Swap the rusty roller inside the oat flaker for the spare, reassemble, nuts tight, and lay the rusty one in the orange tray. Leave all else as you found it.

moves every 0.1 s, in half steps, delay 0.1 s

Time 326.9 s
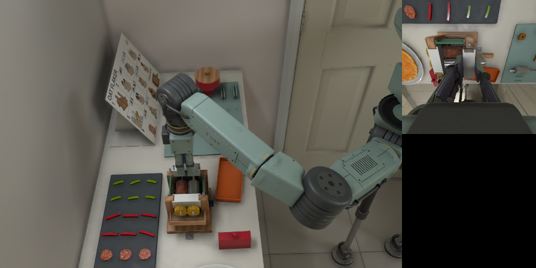C546 R480703416500600500500500600023e550666364

R499430536
R496446568
R496474594500498500500
R497506608
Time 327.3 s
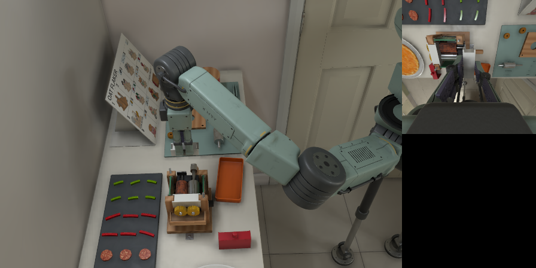C546 R480692429500600500499500600023e545660373

R498526612
R498542612
R496552606
R497560602
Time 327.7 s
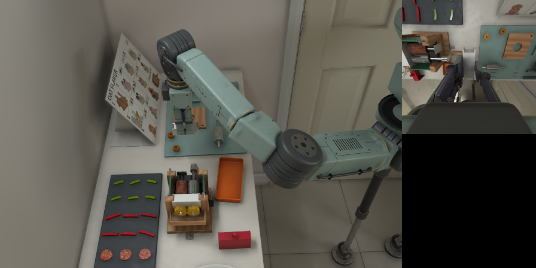C546 R479699451500600499499501600023e536662386

R497566597
R497574589503498501500
R498582580
R498592568
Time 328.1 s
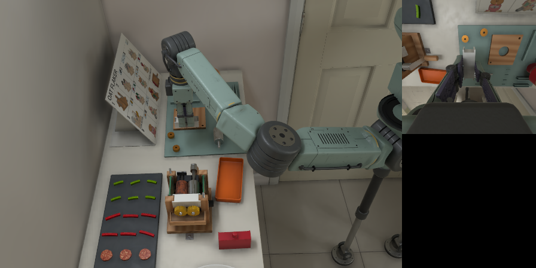C546 R479714470500600500498500600023e530669397

R499596555
R499584530
R500568513
R501542502
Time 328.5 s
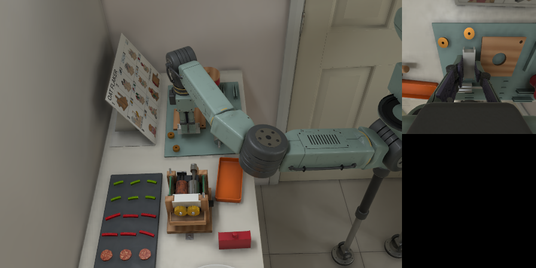C546 R479732477500600500498500600023e526677401

R500522500
R500510500
hold
hold
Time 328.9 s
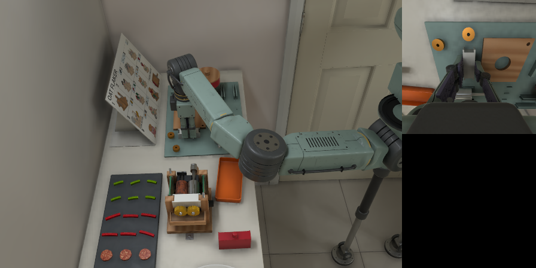C546 R479735478500600500498500600023e526679401

R500502500500500500513
hold
hold
hold
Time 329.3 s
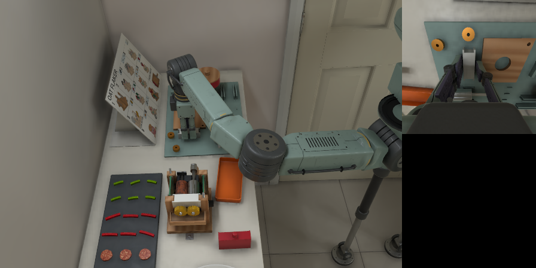C546 R479735478500600500498500600036e526679401

hold
hold
R500490500
R500472500
R500456487
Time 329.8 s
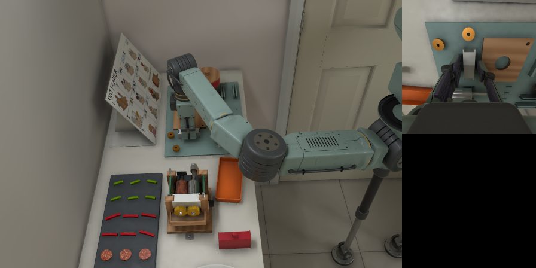C546 R479733477500600500498500600036e526678401

R500444468
R500442441
R502444420
R501448405
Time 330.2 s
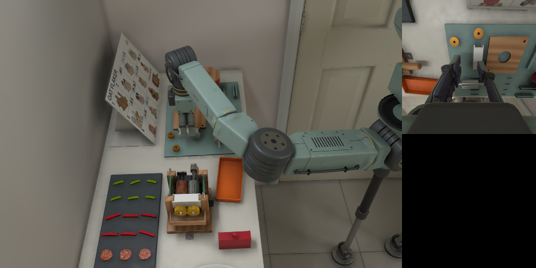C546 R479722467500600500498500600036e530672393

R503454403
R502456401
R504460400499502498500
R503462396
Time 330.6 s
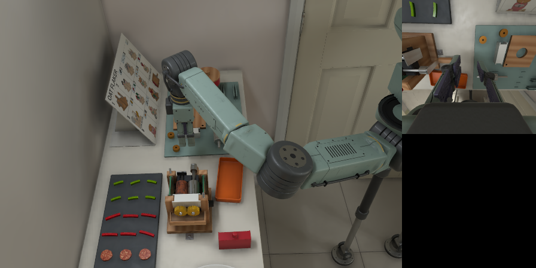C546 R480712447500600501498499600036e537669379

R503466396
R501468397
R501470397
R502472394498500501500
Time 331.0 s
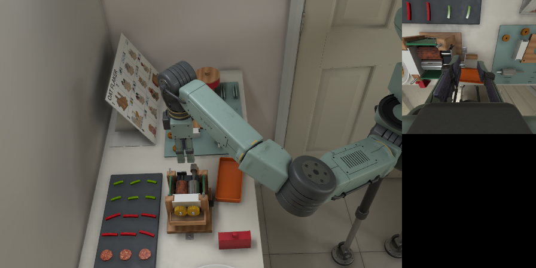C546 R480706425500600501499499600036e546667368

R502476394
R502482394
R503490398
R503502417500502500500
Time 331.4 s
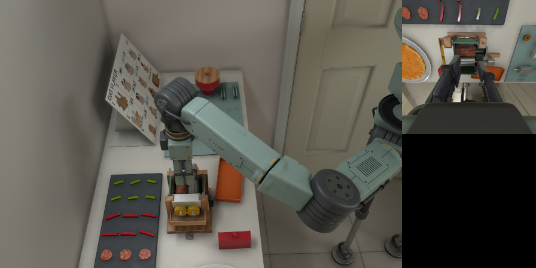C546 R480702404500600500499500600036e554667359

R501520445e522506478
R500536475
R499546492
R499540498
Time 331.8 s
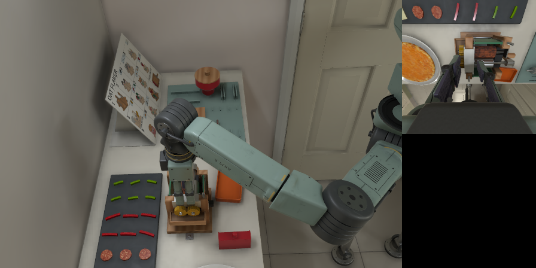C546 R481708396500600500500500600036e558670355

R500528500
R500512500
hold
hold
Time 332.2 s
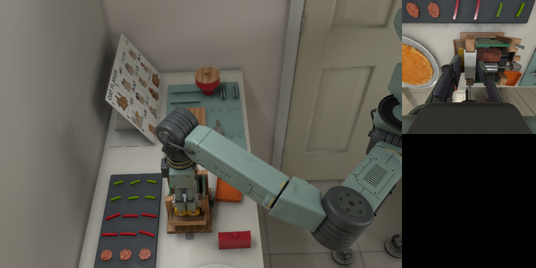C546 R481712396500600500500500600036e558671354

R500500500500500500477
hold
hold
hold
R499500498
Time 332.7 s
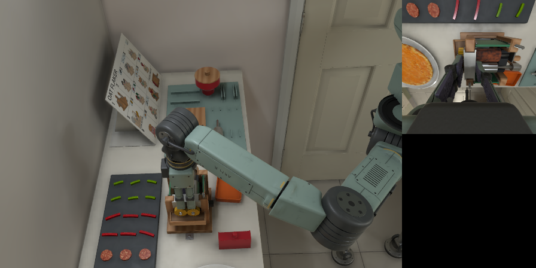C546 R481712397500600500500500600023e558671354

hold
hold
hold
hold
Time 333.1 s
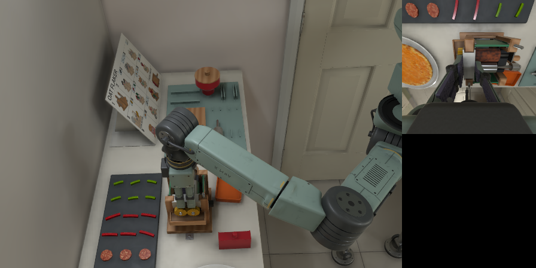C546 R481712397500600501500499600023e558672354

hold
hold
hold
R499482498
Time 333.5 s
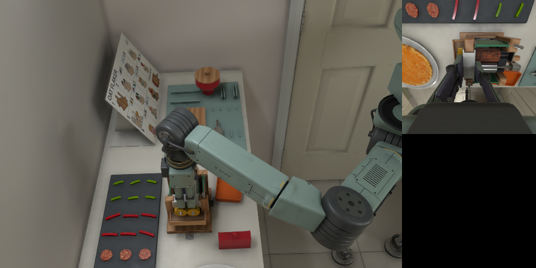C546 R481712397500600501500499600023e558672354

R499462498
R501446497
R500442500
R501432508
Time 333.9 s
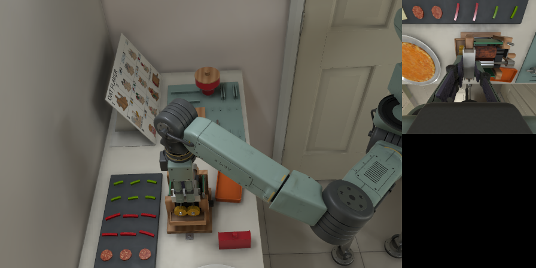C546 R481703396500600500500500600023e558667356

R502422525
R504434551
R503462575
R504498593
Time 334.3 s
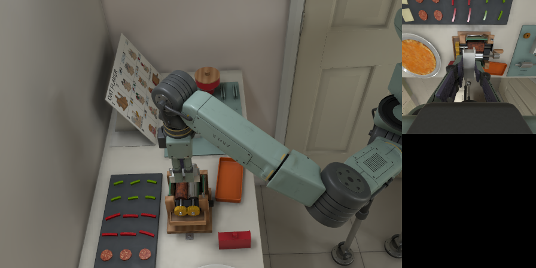C546 R481690406500600500500500600023e554660362

R505522601500498500500
R505540603
R504548599
R505556595
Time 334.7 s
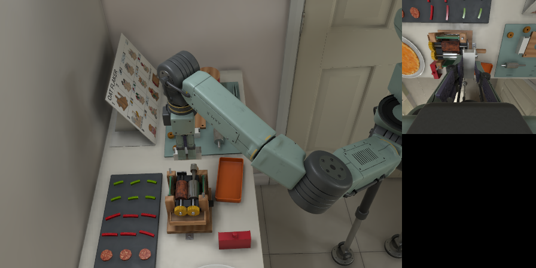C546 R482697426500600500499500600023e547662369

R504562593
R505566589
R505568589
R505572582500498500500
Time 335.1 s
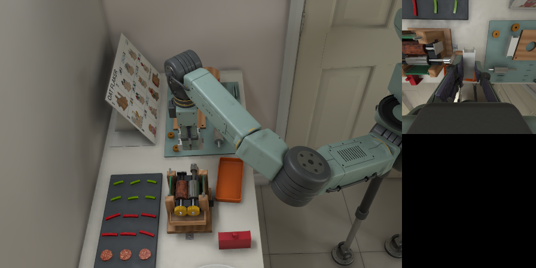C546 R483710445500600500499500600023e540667377

R504574578
R504578572
R504578564
R503570541
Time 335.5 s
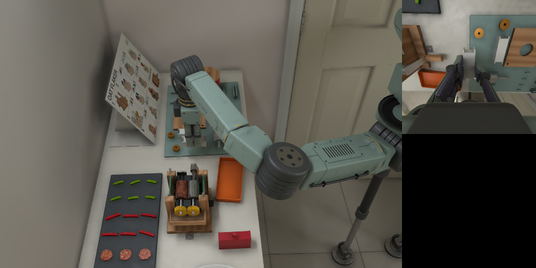C546 R484726460500600499498501600023e533673385

R502554518
R502536506
R500522500
hold
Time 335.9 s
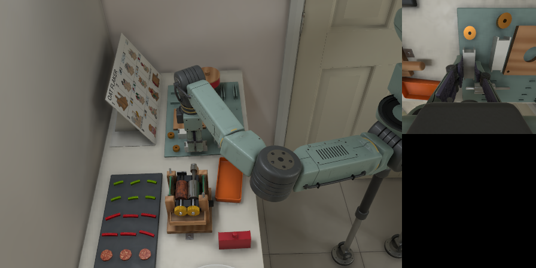C546 R484735463500600500498500600023e532677386

hold
R499502498500500500513
hold
hold
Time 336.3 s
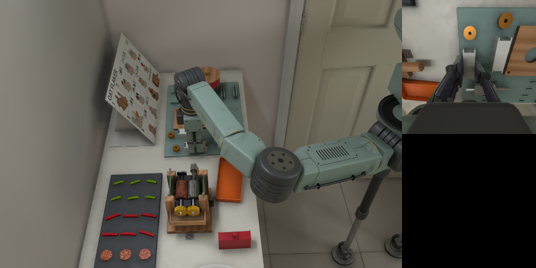C546 R484735462500600500498500600029e532678385

hold
R501496502
R501482502
R499462498500500500488
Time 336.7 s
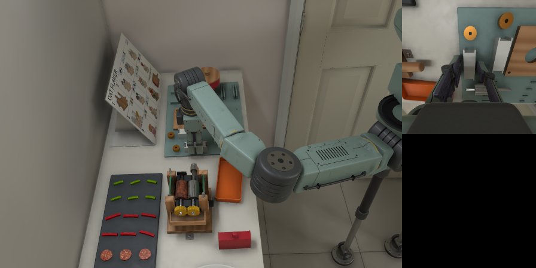C546 R484734462500600500498500600036e532677386

R496438482
R494426462
R493424437
R492434421
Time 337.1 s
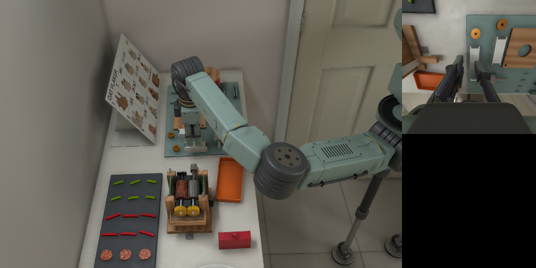C546 R483720455500600500498500600024e535671382

R490444409
R489450401500502500500
R491460398
R491466398
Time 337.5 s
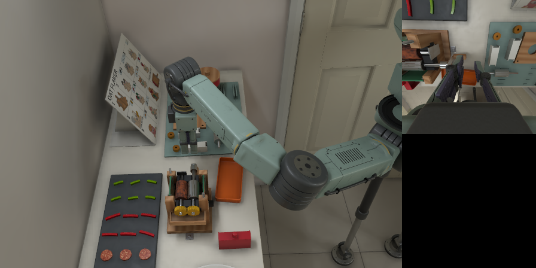C546 R481710436499600501499499600024e543667372

R488470397
R487474393e538488461
R488480395
R490486394
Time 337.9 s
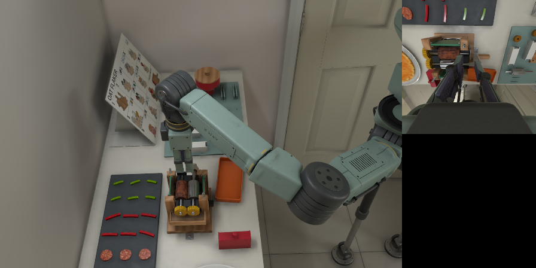C546 R479704414500600501499499600024e551666363

R490494396499502498500
R489504399
R492520423
R494536449498500501500
